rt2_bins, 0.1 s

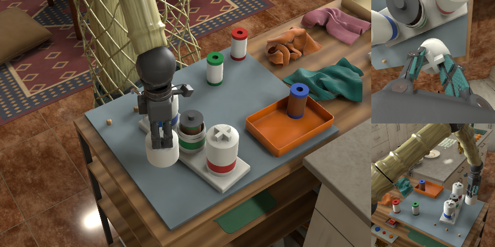R 684 -695 991, -1 0 -100, 68 -73 -1, 44. Camera 1242 -1319 1940, -41 53 -74, 81 59 -2

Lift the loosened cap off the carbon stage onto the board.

0 128 125 114 128 128 88 179
